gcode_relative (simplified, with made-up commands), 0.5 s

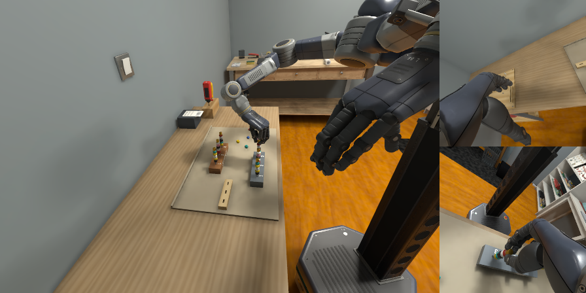R 426 -274 923, 1 0 -100, -84 55 -1, 6, tips 15 35 125, 24 56 126, 7 55 126, -10 40 66, -21 39 59. L 443 229 1207, 0 0 -100, -100 0 0, 96, tips 15 12 123, 21 -106 124, 4 -106 125, -13 -107 122, -28 -104 102. Base. Camera 669 457 1402, -9 -83 -55, -98 15 -8

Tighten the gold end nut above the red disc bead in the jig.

T1 G91 G1 X-1.7 Y-0.7 Z0.3 A0.5 B0.5 C-59.4 S0.4
T1 M100 (thumb) 0.3 5.5 -2.4
T1 M100 (index) -0.3 -3.1 -1.6
T1 M100 (middle) -0.5 -3.0 -1.7
T1 M100 (ring) 0.1 -0.1 -3.6
T1 M100 (little) 0.7 0.7 -3.7
T2 G91 G1 X0.0 Y-0.3 Z0.1
